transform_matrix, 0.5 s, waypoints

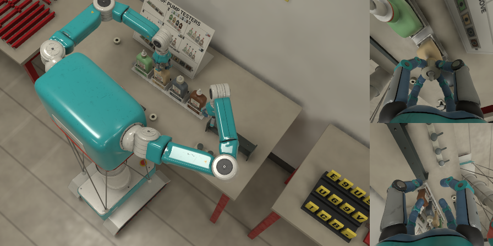R 355 -357 281, 1 1 -100, -49 87 0, 50, tips 0 -32 123, 32 0 123, 0 32 123, -32 0 123. L 435 35 168, 0 1 -100, 96 27 1, 29, tips 0 20 122, 21 0 122, 0 -22 122, -21 0 123. Base. Camera -311 -728 1796, 33 26 -91, 69 -72 4
right matrix: -0.873 -0.488 0.011 0.355 -0.488 0.873 0.006 -0.357 -0.013 0.000 -1.000 0.281; gripper: 0.050; thumb: 0.000 -0.032 0.123; index: 0.032 0.000 0.123; middle: 0.000 0.032 0.123; ring: -0.032 0.000 0.123
left matrix: -0.274 0.962 0.003 0.435 0.962 0.274 0.006 0.035 0.005 0.005 -1.000 0.168; gripper: 0.029; thumb: 0.000 0.020 0.122; index: 0.021 0.000 0.122; middle: 0.000 -0.022 0.122; ring: -0.021 0.000 0.123
base: 0.000 0.000 0.000

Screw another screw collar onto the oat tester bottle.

right matrix: -0.873 -0.488 0.010 0.356 -0.488 0.873 0.006 -0.357 -0.012 0.000 -1.000 0.281; ring: -0.033 0.000 0.123
left matrix: 0.789 0.615 0.006 0.434 0.615 -0.789 0.004 0.034 0.008 0.000 -1.000 0.163; gripper: 0.015; thumb: 0.000 0.006 0.116; index: 0.001 0.000 0.112; middle: 0.001 -0.003 0.113; ring: -0.001 0.000 0.113
